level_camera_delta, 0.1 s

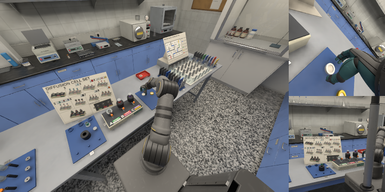R -7 661 662, 0 100 0, -61 0 79, 53, tips 12 7 105, 18 74 106, 3 71 106. Base. Camera 697, 0 73 68, 100 0 0

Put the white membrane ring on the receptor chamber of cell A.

R497513500500500500494t500504500i500498500m500495500 B500500500
